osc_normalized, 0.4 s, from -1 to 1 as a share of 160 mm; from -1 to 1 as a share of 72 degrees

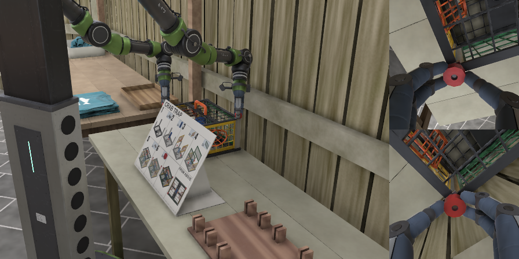R 574 -412 951, 2 1 -100, 93 35 3, 20, tips 0 -20 145, 12 17 146, -12 17 146. L 553 -53 952, 2 1 -100, -85 -52 -3, 19, tips 0 20 144, 12 -17 146, -12 -15 146. Base. Camera -1006 -1081 1582, 81 45 -38, 49 -87 0

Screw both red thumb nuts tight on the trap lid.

[-0.002, 0.000, -0.001, 0.002, 0.003, 0.033, 0.58, 0.000, -0.120, 0.041, 0.000, 0.110, 0.035, 0.000, 0.108, 0.034, 0.000, -0.001, 0.002, -0.002, 0.002, 0.032, 0.59, 0.000, 0.119, 0.040, 0.000, -0.121, 0.040, 0.000, -0.102, 0.034, 0.000, 0.000, 0.000]
